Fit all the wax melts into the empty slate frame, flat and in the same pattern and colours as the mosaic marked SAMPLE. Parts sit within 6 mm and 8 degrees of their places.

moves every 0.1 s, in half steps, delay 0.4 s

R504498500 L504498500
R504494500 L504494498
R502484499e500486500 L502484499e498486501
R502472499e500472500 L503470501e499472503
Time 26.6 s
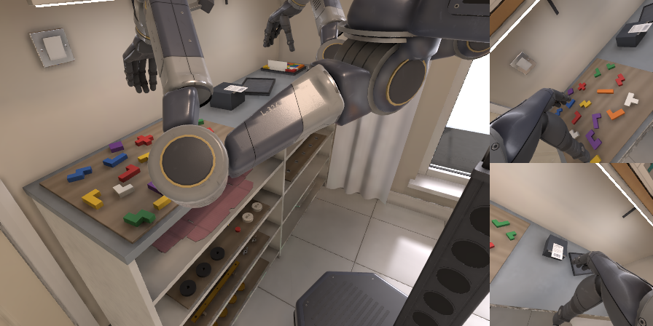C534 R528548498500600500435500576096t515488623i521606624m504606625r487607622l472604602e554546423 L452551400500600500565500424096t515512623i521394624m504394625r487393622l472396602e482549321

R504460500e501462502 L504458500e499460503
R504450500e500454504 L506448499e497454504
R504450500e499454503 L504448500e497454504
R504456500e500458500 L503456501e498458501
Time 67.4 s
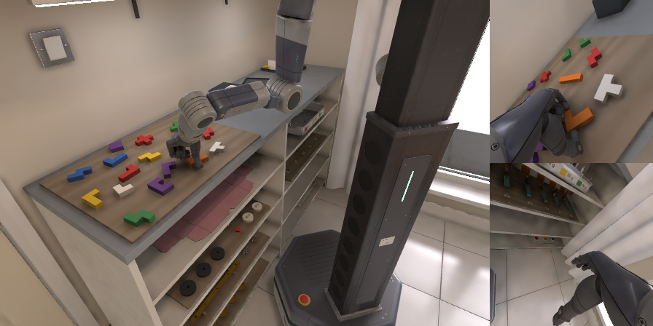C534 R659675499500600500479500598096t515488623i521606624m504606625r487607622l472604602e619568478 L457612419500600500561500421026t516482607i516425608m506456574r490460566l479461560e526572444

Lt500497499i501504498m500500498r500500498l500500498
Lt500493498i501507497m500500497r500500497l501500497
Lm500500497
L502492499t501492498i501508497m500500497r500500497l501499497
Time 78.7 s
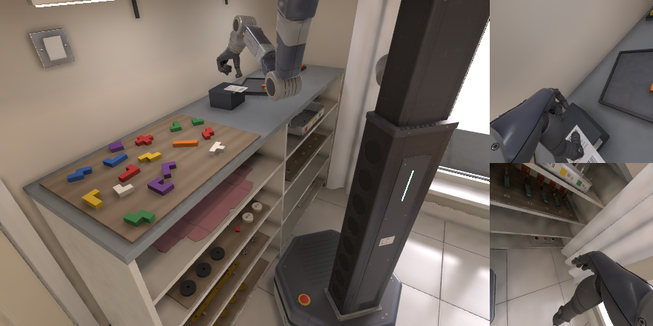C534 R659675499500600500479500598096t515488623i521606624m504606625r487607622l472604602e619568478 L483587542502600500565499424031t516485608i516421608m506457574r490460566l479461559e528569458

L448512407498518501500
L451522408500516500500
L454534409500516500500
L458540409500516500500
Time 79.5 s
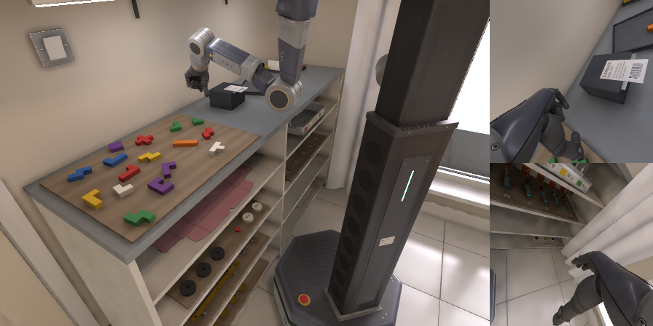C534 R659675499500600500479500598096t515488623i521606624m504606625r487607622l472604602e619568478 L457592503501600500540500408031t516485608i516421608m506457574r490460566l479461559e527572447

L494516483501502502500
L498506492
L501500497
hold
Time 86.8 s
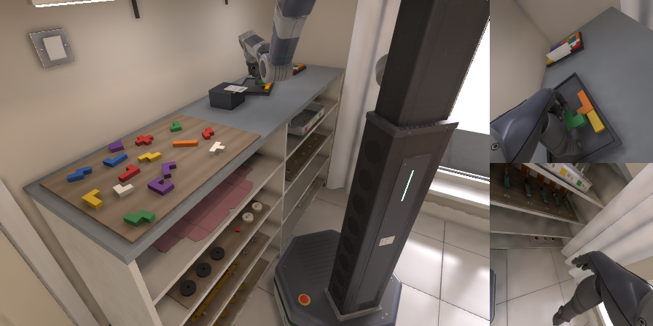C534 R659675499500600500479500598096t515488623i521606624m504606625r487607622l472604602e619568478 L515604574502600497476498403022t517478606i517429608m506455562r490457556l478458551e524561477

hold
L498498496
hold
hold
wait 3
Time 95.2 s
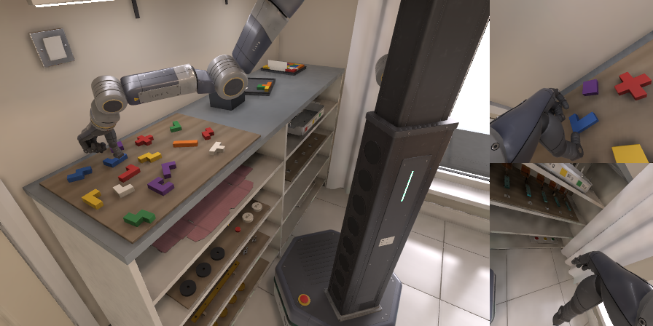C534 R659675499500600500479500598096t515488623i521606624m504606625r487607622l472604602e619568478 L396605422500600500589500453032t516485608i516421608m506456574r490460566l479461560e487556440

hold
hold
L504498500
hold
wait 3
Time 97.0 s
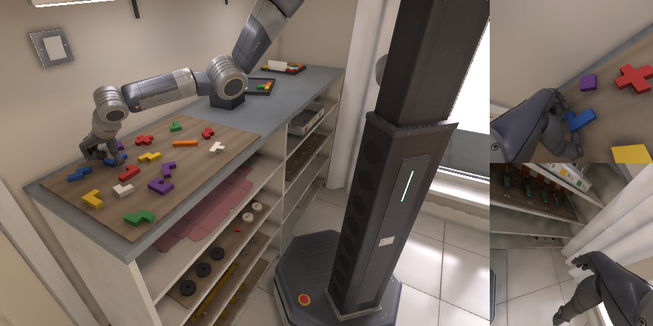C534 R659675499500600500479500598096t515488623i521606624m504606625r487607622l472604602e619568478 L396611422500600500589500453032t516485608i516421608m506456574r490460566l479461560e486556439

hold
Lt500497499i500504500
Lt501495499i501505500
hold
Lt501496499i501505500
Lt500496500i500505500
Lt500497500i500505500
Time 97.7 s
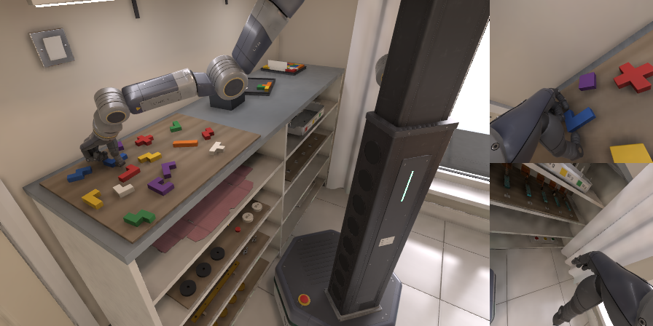C534 R659675499500600500479500598096t515488623i521606624m504606625r487607622l472604602e619568478 L396611422500600500589500453032t516485608i516421608m506456574r490460566l479461560e487556438

Lt500501499i500501499
Lt500498499i501504498m500500498r500500498l500499498
Lt500494498i501507497m500500497r500500497l501500497
Lt500493498m500500497l501499497
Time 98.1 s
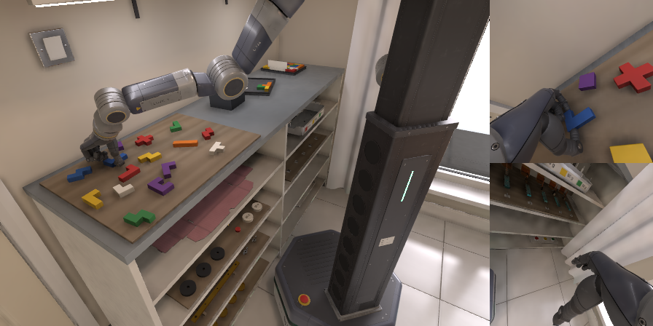C534 R659675499500600500479500598096t515488623i521606624m504606625r487607622l472604602e619568478 L396611422500600500589500453023t517480607i517428608m506456574r490460566l479461560e487556438

L502496499t501491498i501508498m500500497r500500497l501499497
L502484499m500500497r500500497
L502470499t501492498m500500497l500500498
L504466498m500500497r500500497l500500498
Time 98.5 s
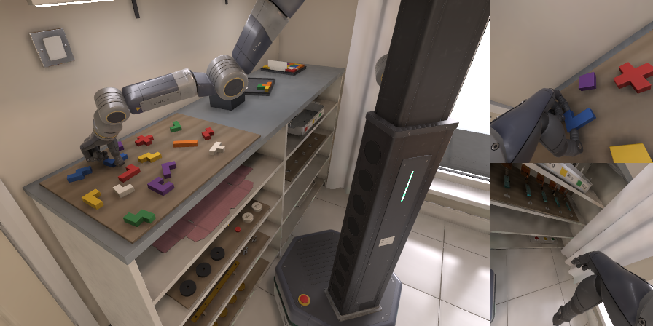C534 R659675499500600500479500598096t515488623i521606624m504606625r487607622l472604602e619568478 L396612422500600500589500453022t516479606i517430607m506456573r490460564l479461558e487556438

L504468498
L502480499m500500497r500499497l500499498
hold
Lm500500497r500499498l500499498
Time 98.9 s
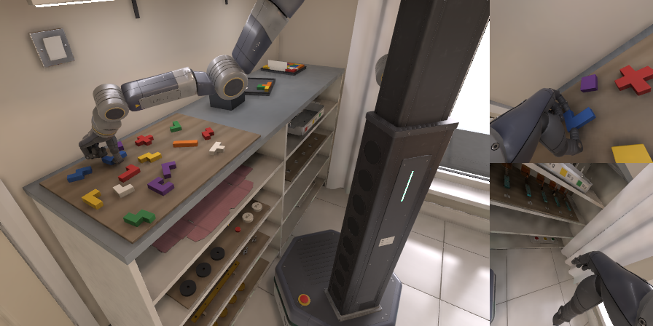C534 R659675499500600500479500598096t515488623i521606624m504606625r487607622l472604602e619568478 L396608422500600500588500453021t517479607i517429608m506456569r490460561l479460555e487556439

hold
L504496500
L510492511502502499500t500492498m500499499r499499499
L518486527502506499500
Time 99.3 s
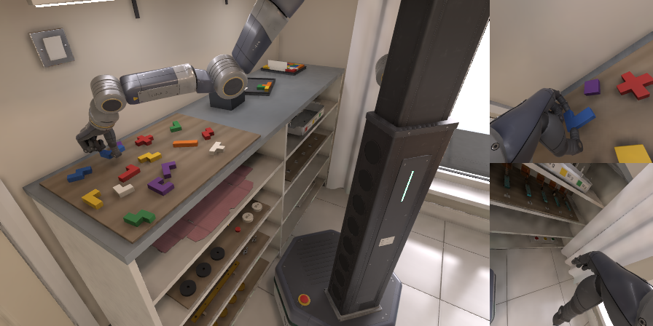C534 R659675499500600500479500598096t515488623i521606624m504606625r487607622l472604602e619568478 L396604422500600500588500453021t517479607i517429608m506456565r490459558l479459552e486555439

L530482548500512500500
L541482567500516500500
L548484581500520500500
L554488589500522500500
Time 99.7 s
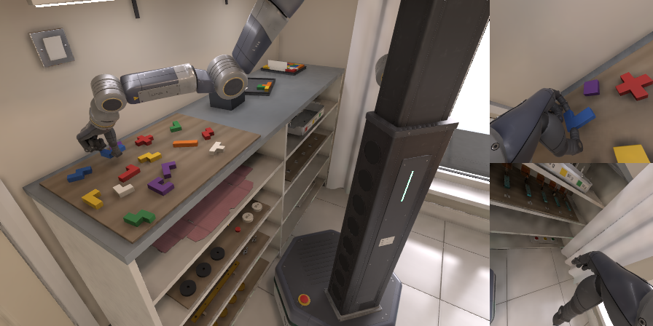C534 R659675499500600500479500598096t515488623i521606624m504606625r487607622l472604602e619568478 L396604423500600500588500453021t517479607i517429608m506456563r490459557l478459551e487556440

L558492592502524499500
L558494592502524499500
L558496592502524499500
L561498593502524499500
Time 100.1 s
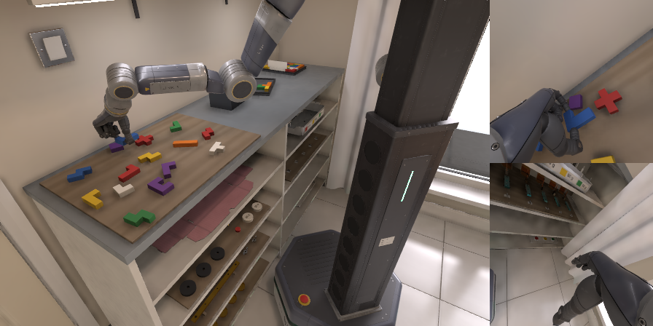C534 R659675499500600500479500598096t515488623i521606624m504606625r487607622l472604602e619568478 L404600437500600500582500443021t517479607i517429608m506455563r490458556l478459551e495561445

L560498591500522500500
L562498590500522500500
L562498590502522499500
L563498589501524497500
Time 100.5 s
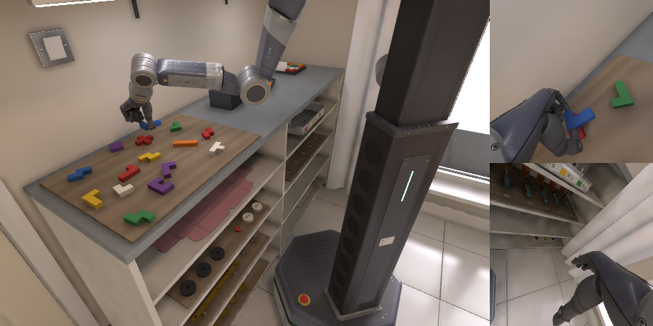C534 R659675499500600500479500598096t515488623i521606624m504606625r487607622l472604602e619568478 L417599458500600500570500429021t517479607i517429608m506455563r490458556l478459551e506566449

L564496587501524497500
L566490586502522499500
L565480584500522500500
L564468582500522500500
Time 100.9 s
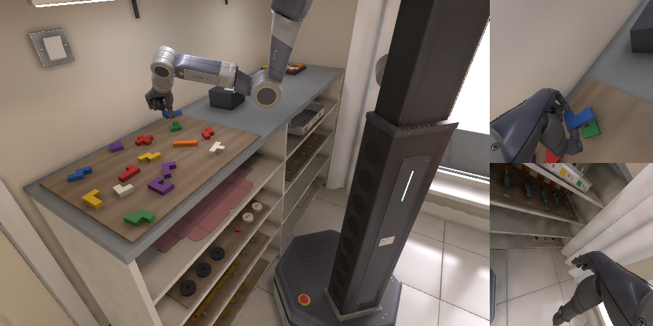C534 R659675499500600500479500598096t515488623i521606624m504606625r487607622l472604602e619568478 L428599477500600500559500419021t517479607i517429608m506455563r490458556l478459551e515569450

L565460579502522499500
L566458577502522499500
L567466579500522500500
L570476579499522498500
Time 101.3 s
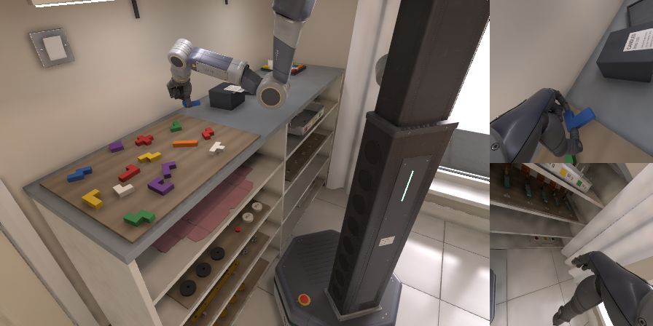C534 R659675499500600500479500598096t515488623i521606624m504606625r487607622l472604602e619568478 L444597499500600500541499409021t517479607i517429608m506455563r490458556l478459551e520570450

L572486579501522497500
L573494578502522499500
L576500579500522500500
L576498579500522500500
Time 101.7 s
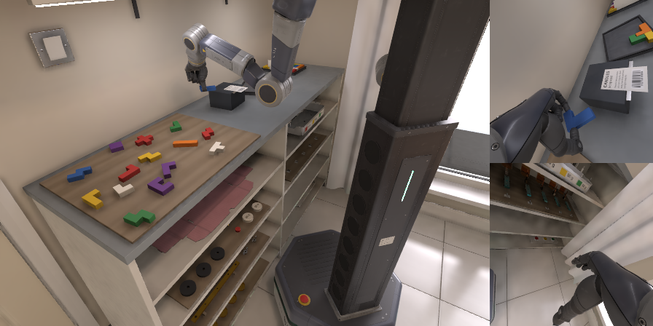C534 R659675499500600500479500598096t515488623i521606624m504606625r487607622l472604602e619568478 L459589517500600500525499403021t517479607i517429608m506455563r490458556l478459551e520569454

L577498576502522499500
L577498576502522499500
L579504575500524500500
L577510576500524500500
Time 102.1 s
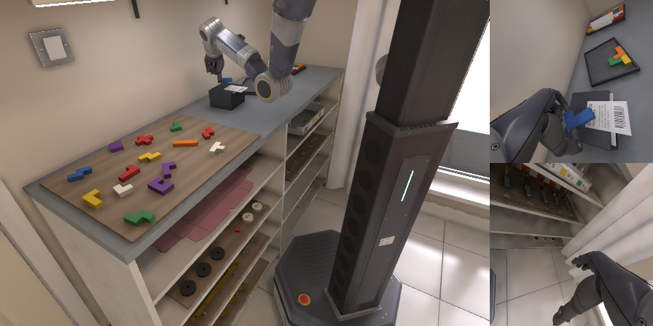C534 R659675499500600500479500598096t515488623i521606624m504606625r487607622l472604602e619568478 L475587536501600499508499400021t517479607i517429608m506455563r490458556l478459551e520568459

L574522571502520499500
L568536562502518499500
L551554544502514499500
L531562527503510501500
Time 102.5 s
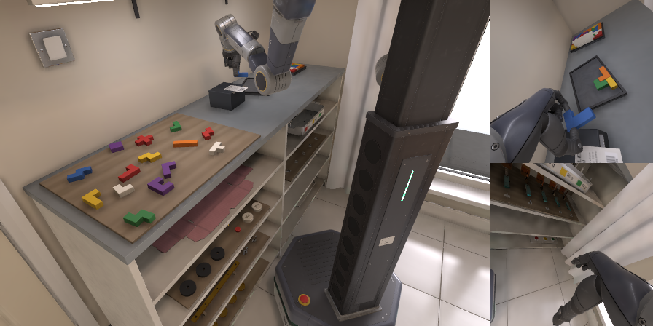C534 R659675499500600500479500598096t515488623i521606624m504606625r487607622l472604602e619568478 L492588554501600498490498400021t517479607i517429608m506455563r490458556l478459551e520565466

L516550514
L508532507502502499500
L504514503
L502502499
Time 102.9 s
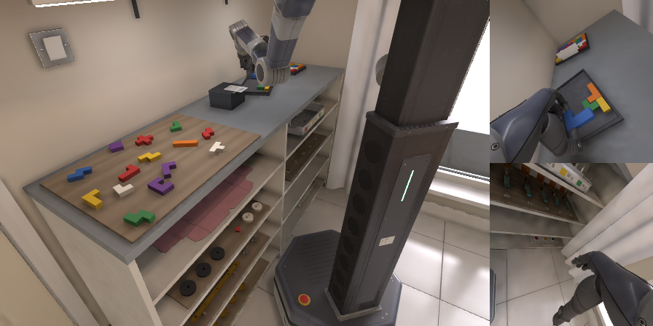C534 R659675499500600500479500598096t515488623i521606624m504606625r487607622l472604602e619568478 L507596568501600498476498403021t517479607i517429608m506455563r490458556l478459551e521562473

hold
hold
hold
hold
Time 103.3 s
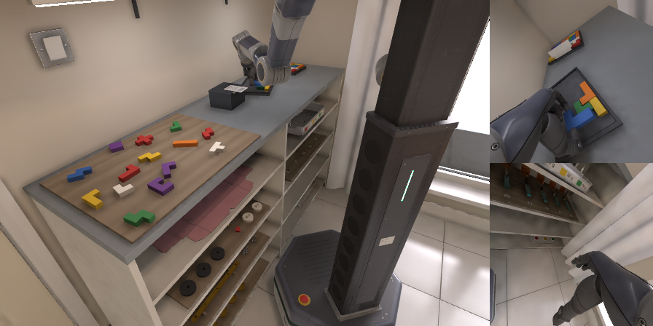C534 R659675499500600500479500598096t515488623i521606624m504606625r487607622l472604602e619568478 L509604571501600498473499404021t517479607i517429608m506455563r490458556l478459551e522562474

L498500496
hold
hold
hold
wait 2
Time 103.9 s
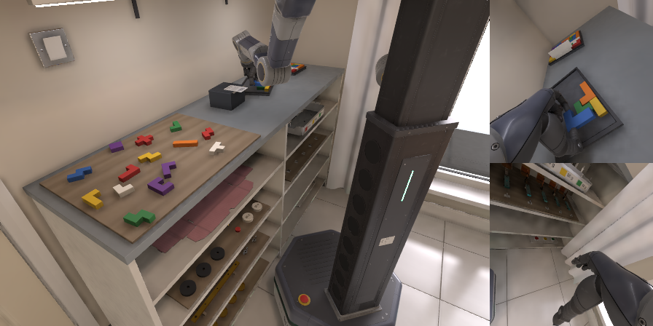C534 R659675499500600500479500598096t515488623i521606624m504606625r487607622l472604602e619568478 L509604570501600499474499404021t517479607i517429608m506455563r490458556l478459551e522562474

hold
L499504498
L499508498501498497500
L499508498
L499508498
L501508497
L501508497t499492497r500499499
L504508500
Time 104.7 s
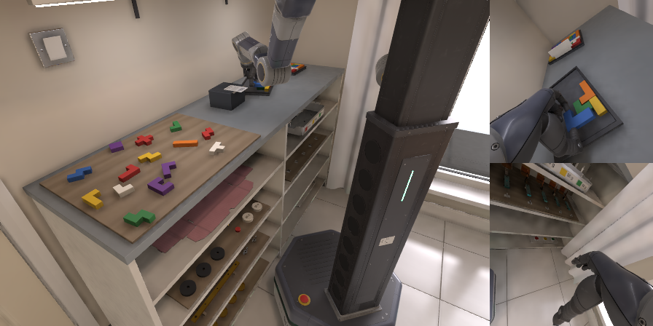C534 R659675499500600500479500598096t515488623i521606624m504606625r487607622l472604602e619568478 L509605570502600499474499403021t517479607i517429608m506455563r490458556l478459551e522562473

L508508503
L505508502501498502500
L502508499
L501508497500500500500
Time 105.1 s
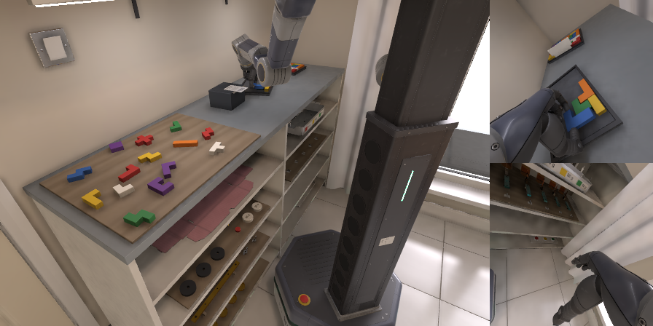C534 R659675499500600500479500598096t515488623i521606624m504606625r487607622l472604602e619568478 L509607570502600499475500403021t517479607i517429608m506455563r490458556l478459551e522562473

hold
L499500498
hold
hold
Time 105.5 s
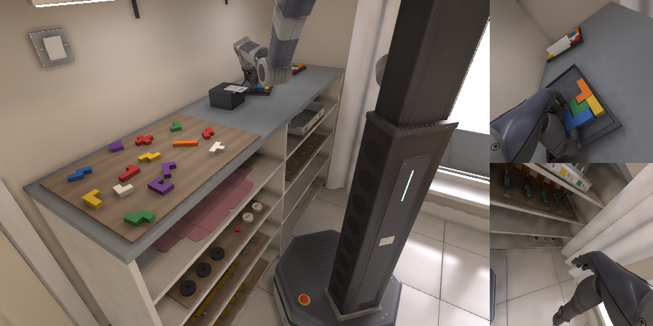C534 R659675499500600500479500598096t515488623i521606624m504606625r487607622l472604602e619568478 L510610571502600499475500403021t516478607i517429608m506455563r490457556l478459551e522562473

hold
hold
hold
Lt501496499i501505499
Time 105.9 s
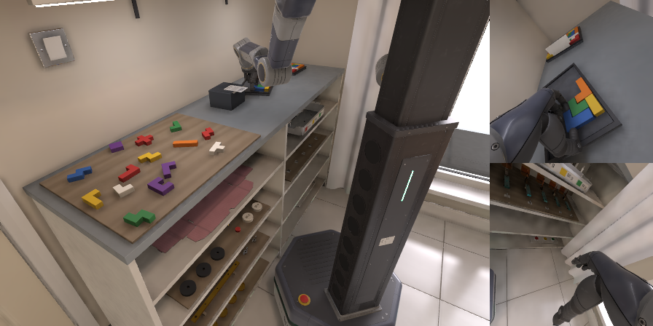C534 R659675499500600500479500598096t515488623i521606624m504606625r487607622l472604602e619568478 L510610571502600499475500403021t516478607i517429608m506455563r490457556l478459551e522562473

Lt500500501i500501500
Lt500502500i500499500
Lt499503500i499497500
Lt498504500i500496500
Lt499505501i499494500m500501503r500501502l500501502
Lt500503500m500500506r500503503l501503503
Lt501501499m500500506r500502506l501502505
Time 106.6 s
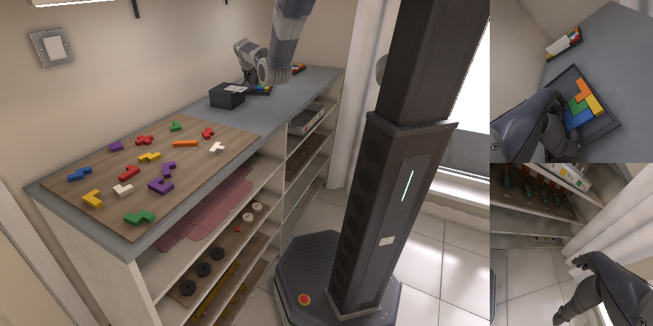C534 R659675499500600500479500598096t515488623i521606624m504606625r487607622l472604602e619568478 L510610571502600499475500403023t516480607i517428608m506455563r490457556l478459551e522562473

Lt501500499i500500499m500500506r500501504
Lm500501505
Lm500501504r500500502l500500502
Lr500500502
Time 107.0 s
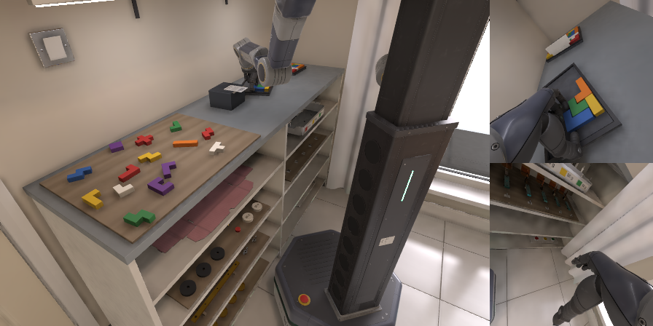C534 R659675499500600500479500598096t515488623i521606624m504606625r487607622l472604602e619568478 L510611571502600499475500403031t515485607i516422608m506456567r490459558l478461553e522562473

Lr500500502l500500502
Lm500500501r500500502
Lr500500502l501500502
L501490497t500501501i500499501r500500502
L498474496
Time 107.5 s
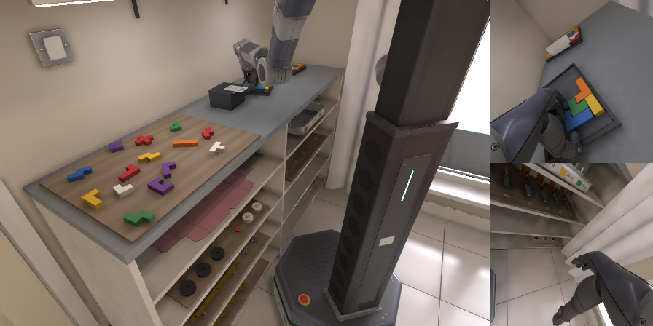C534 R659675499500600500479500598096t515488623i521606624m504606625r487607622l472604602e619568478 L510611571502600499475500403030t516484607i516422607m506457573r490460563l478461557e522562473

L496454491
L489434481500498500500
L478426464500496500500
L466424448500494500500
L456438432500492500500
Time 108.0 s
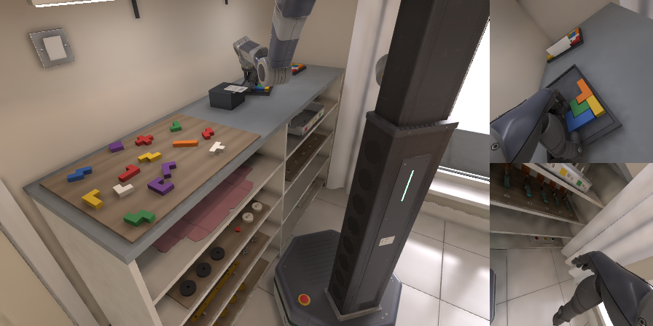C534 R659675499500600500479500598096t515488623i521606624m504606625r487607622l472604602e619568478 L510608571502600499475500403031t516485608i516422608m506457574r490460566l479461560e522562473

L447460419500488500500
L441476411497486499500
L437488406497486499500
L437496406500484500500
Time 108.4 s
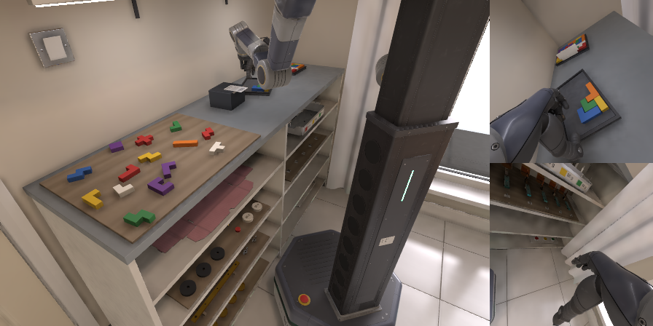C534 R659675499500600500479500598096t515488623i521606624m504606625r487607622l472604602e619568478 L505592564501600500478500402031t515485608i516421608m506457574r490460566l479461560e521564470

L438498405500482500500
L440500405498480501500
L441502406498480501500
L441506406498478501500
